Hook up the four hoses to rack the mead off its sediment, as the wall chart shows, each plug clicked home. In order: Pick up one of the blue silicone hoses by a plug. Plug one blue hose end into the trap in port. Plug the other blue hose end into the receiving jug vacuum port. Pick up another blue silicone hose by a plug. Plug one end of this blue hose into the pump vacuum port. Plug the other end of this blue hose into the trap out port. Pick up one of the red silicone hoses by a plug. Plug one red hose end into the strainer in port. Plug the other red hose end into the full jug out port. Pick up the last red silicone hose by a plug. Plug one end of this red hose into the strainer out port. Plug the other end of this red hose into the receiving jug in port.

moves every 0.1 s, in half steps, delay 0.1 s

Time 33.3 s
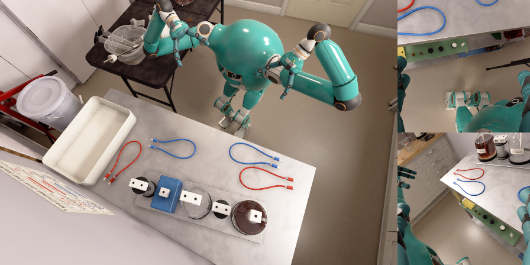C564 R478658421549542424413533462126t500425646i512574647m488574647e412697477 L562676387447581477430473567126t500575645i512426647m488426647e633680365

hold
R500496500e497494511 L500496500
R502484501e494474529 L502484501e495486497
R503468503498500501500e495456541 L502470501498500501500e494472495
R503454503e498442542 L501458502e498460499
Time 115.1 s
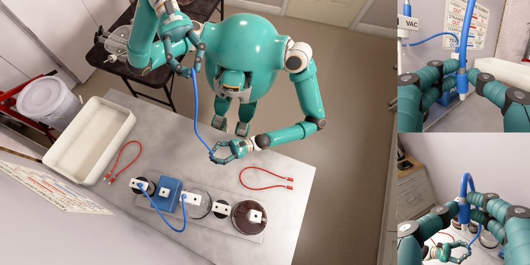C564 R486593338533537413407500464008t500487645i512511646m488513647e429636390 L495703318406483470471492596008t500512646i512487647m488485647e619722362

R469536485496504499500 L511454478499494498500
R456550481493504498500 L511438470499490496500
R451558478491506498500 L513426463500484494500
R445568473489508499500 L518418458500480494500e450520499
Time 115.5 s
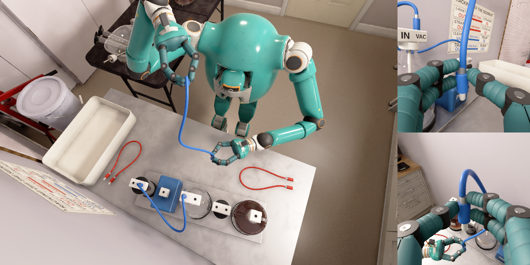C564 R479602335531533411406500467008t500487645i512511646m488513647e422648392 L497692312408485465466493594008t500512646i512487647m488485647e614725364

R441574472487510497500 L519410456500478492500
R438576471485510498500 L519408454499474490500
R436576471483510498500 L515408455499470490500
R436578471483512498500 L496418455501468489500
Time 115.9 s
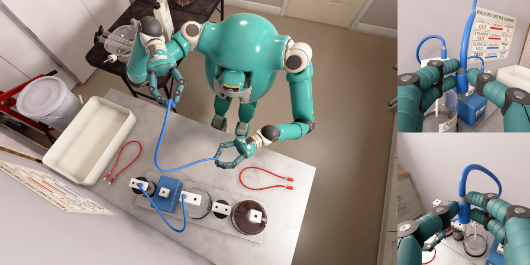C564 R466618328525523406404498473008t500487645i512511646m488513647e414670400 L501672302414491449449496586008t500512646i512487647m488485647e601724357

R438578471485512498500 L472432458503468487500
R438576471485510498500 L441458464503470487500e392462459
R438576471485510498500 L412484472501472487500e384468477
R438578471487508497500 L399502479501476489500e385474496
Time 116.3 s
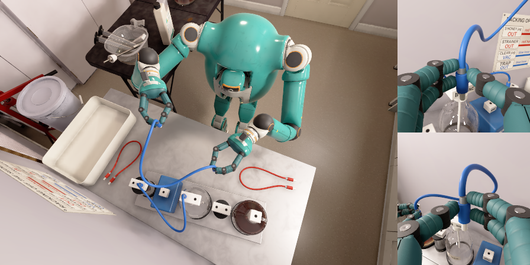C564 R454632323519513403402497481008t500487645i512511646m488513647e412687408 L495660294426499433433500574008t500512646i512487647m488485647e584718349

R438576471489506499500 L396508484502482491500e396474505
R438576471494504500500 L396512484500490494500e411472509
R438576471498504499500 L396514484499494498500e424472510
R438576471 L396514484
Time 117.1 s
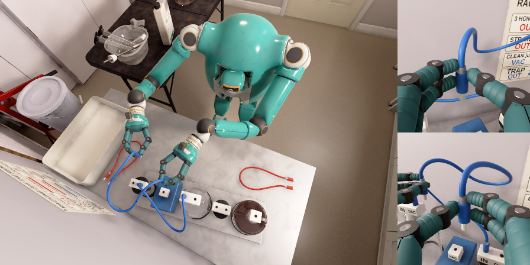C564 R426666310514504401401497486008t500487645i512511646m488513647e413709427 L450666286437504423423505564008t500512646i512487647m488485647e546705353

R440574470 L469596492
R442574470 L486604493e505534526
R447570471 L495598495
R462560467 L497588495
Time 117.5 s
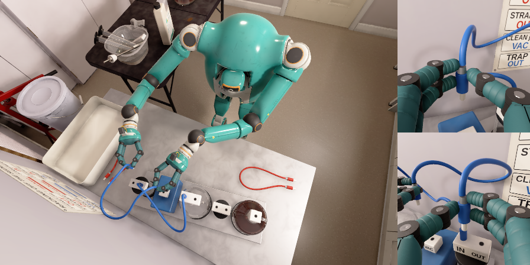C564 R413682303514504401401498486008t500487645i512511646m488513647e412709429 L441686284436504423423505564008t500512646i512487647m488485647e543709359

R481550461 L497576495
R494538462 L498558494
R502528468 L498546494
R504514482 L499524496
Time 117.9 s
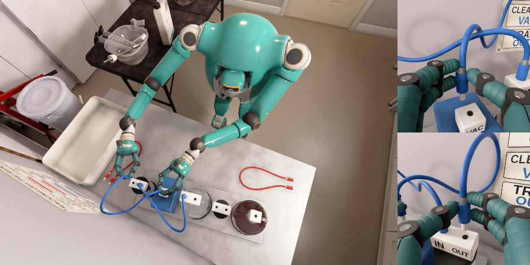C564 R407695294514504401401497486008t500487645i512511646m488513647e417710422 L440704283436504423423505564008t500512646i512487647m488485647e542715365

L498508501
R500500500
hold
hold
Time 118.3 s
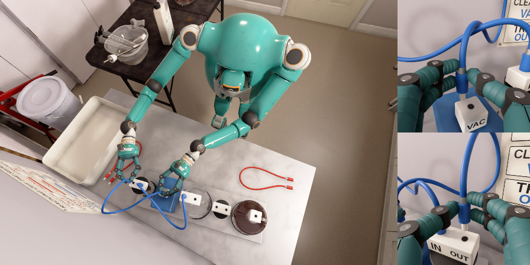C564 R408696293513504401401497486008t500487645i512511646m488513647e417710421 L440706283436504423424505564008t500512646i512487647m488485647e542715365

hold
L502498499
L501498498
hold
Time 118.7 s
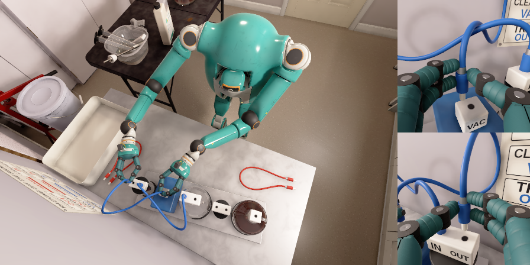C564 R408696293513504401401497486008t500487645i512511646m488513647e417710421 L440705283436504423424505564008t500512646i512487647m488485647e542715365

hold
hold
L492502510498500499500
L485504521495500497500
R500500500 L488508516
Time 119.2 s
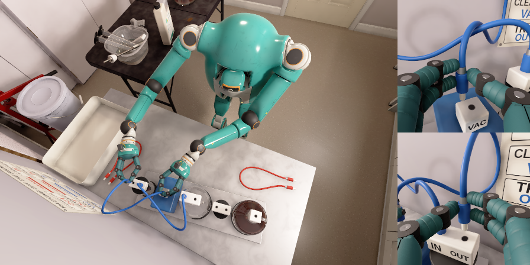C564 R408696293513504401401497486008t500487645i512511646m488513647e417710421 L439706284436504423424506564008t500512646i512487647m488486647e541715366

L497510505e500502500
L500512500
L501512498
L498508499
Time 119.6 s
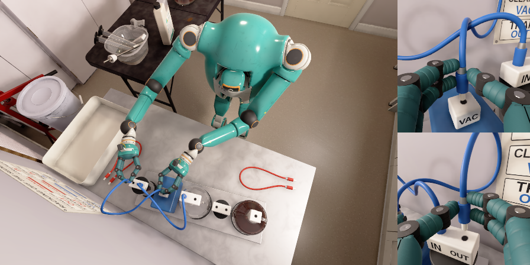C564 R408696293513504401401497486008t500487645i512511646m488513647e417710421 L438708286436504423424507564008t500512646i512487647m488486647e541715367

L496504499
L498502499
L499504496
L499506498
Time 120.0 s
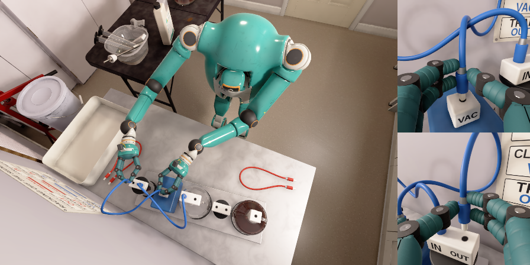C564 R408695293513504401401497486008t500487645i512511646m488513647e417710421 L438709285436504423424507564008t500512646i512487647m488486647e540715367

L500506500
L500508500
L500506500
hold
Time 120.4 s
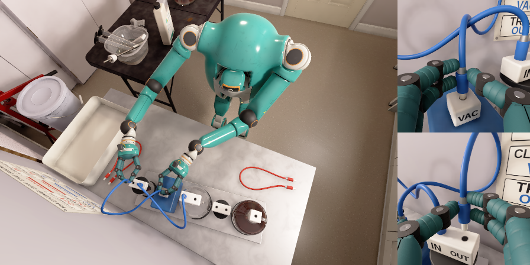C564 R408695293513504401401497486008t500487645i512511646m488513647e417710421 L438710285436503423424507564008t500512646i512487647m488486647e540715367

hold
L502506499t500473484i500522490m500522490
L502510499t500462472i500532482m500533482
L501516498t500457465i500537478m500537478
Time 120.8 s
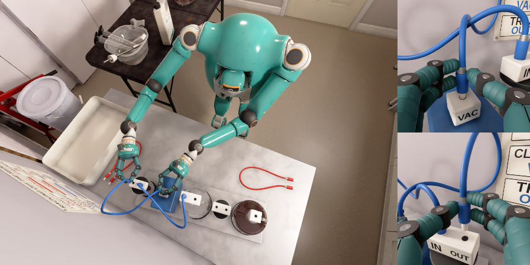C564 R408696293513504401401497486008t500487645i512511646m488513647e417710421 L438710285436503423424507564008t500512646i512487647m488486647e540715368

L501520498i500537477m500538477
L501524498
L501524498
L501528498
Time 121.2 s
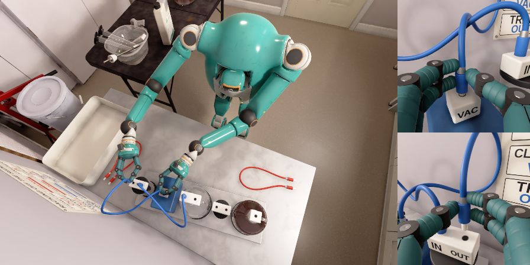C564 R408696293513504401401497486008t500487645i512511646m488513647e417710421 L438712285435502424424507564007t500510645i512487647m488486647e539715368

L503534497
L503538495
L503540495
L503542495
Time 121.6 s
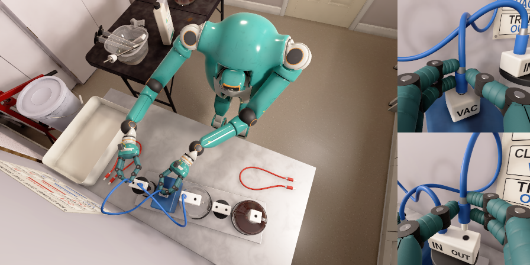C564 R408696293513504401401497486008t500487645i512511646m488513647e417710421 L437712286435501424424508565007t500510645i512487647m488485647e539715369

L503544495
L502540493
L502540493505498497500
hold
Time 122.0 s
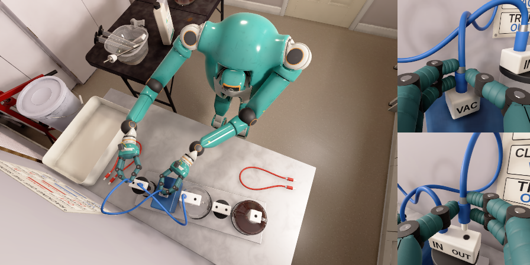C564 R408696293513504401401497486008t500487645i512511646m488513647e417710421 L438713286435501424424508565007t500510644i512487647m488485647e539715369

hold
L502530493
L502520493
L502518493
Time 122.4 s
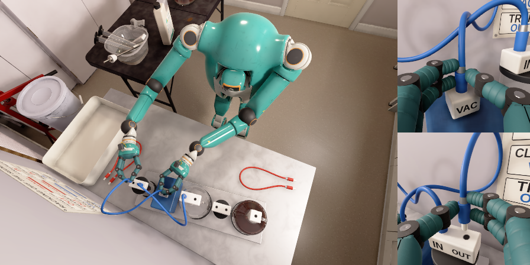C564 R408696293513504401401497486008t500487645i512511646m488513647e417710421 L438713286435501424424508564007t500510644i512487647m488485647e539716370

L500516494
L500516494
hold
hold
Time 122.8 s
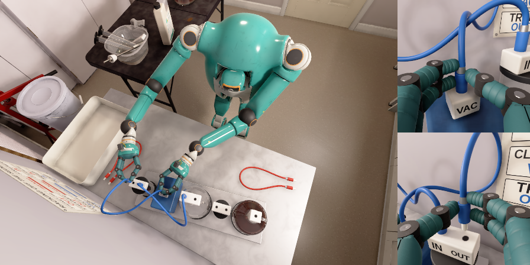C564 R408695293513504401401497486008t500487645i512511646m488513647e417710421 L438713286436502424424508564007t500510644i512487646m488485647e539716369

hold
hold
L500508494
L500502494
L500500494
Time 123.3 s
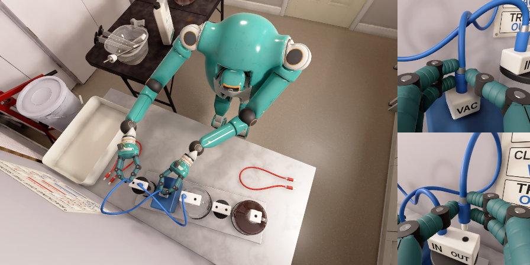C564 R408695293513504401401497486008t500487645i512511646m488513647e417710421 L438713286436502424424507564006t500510644i512487646m488485647e539716369

L500498494
hold
hold
hold
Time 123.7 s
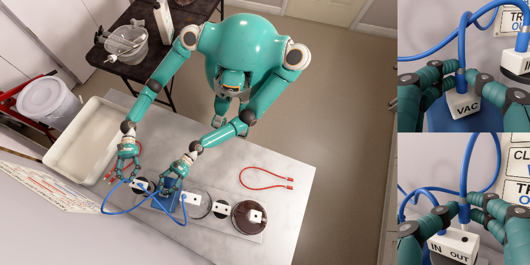C564 R408695293513504401401497486008t500487645i512511646m488513647e417710421 L438713286436503423424507564006t500510644i512487646m488485647e539716369

R500514500502500499500 L501502496t500462471i500534480m500535480
R500522500 Lt500479487i500519491m500520490
R500526500 Lt500502499i500500499m500502498
R500522500502500499500 Lt500510501i500493500m500495500
R499516498 L499502496t500511501i500492500m500494500
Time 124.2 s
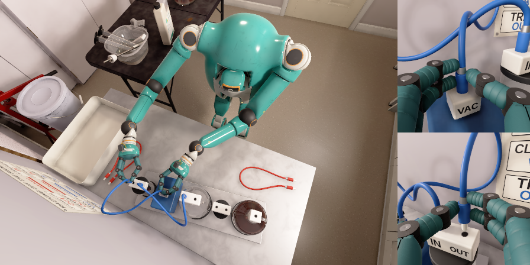C564 R408699293513505401401497486008t500487645i512511646m488513647e418711422 L438713285436503423424507564010t500513644i512487646m488485647e539716369

R501510496 L500500500t500510501i500492500m500494500
R501508496 L507494511503500497500t500505501i500497501m500497500
R501506496 L518488522507500496500t500500501m500499500
R501506498 L527480532511500493500t500498500i500501500m500501500
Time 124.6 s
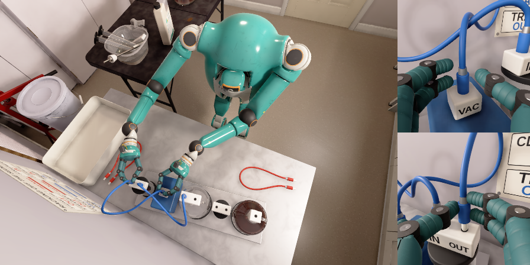C564 R408700292514505401401498486008t500487645i512511646m488513647e419712421 L438712286436504423424507564026t500523645i512479646m488480647e540716369

R500508500 L531474539513500488500e536520488
R500510500 L529476540513500488500
R500510500 L525482533510502491500
L515490519
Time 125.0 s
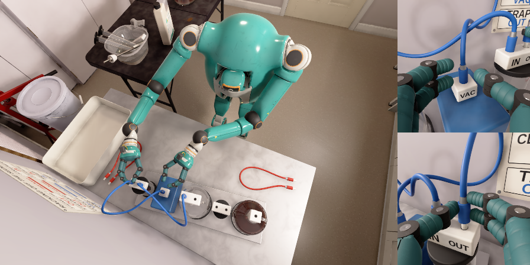C564 R408701292513505401401498486008t500487645i512511646m488513647e419712421 L445707294437515424424507564023t500521646i512480646m488480647e547721368

R500508500 L503498505502500499500
hold
hold
hold
